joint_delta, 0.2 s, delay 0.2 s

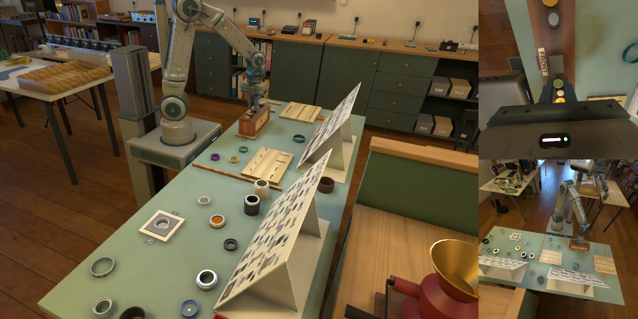R joints -27 6 19 126 -2 47 -42, 315 257 129, 0 1 -100, 100 0 0, 19. Torso joints 488. Base. Camera 796 -965 680, -34 77 -54, 91 42 2

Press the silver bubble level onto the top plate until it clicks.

R499509499508494483505481 B500500500
